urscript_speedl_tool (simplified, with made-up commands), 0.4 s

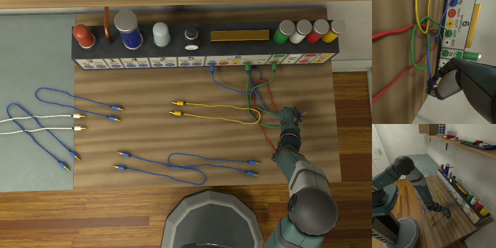R 413 1224 195, 70 66 29, -40 2 92, 3, tips 14 33 124, 16 59 125, 7 45 63. Base. Camera 1276, 1 99 13, 100 -1 0

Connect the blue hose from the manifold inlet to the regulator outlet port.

speedl(in_tool([0.040, 0.152, -0.203, -0.24, -0.18, -0.85]), a=5)
rq_move(255)
set_thumb([0.000, 0.000, 0.000])
set_index([0.000, 0.000, 0.000])
set_middle([0.000, 0.000, 0.000])
set_base([0.000, 0.000, 0.000])
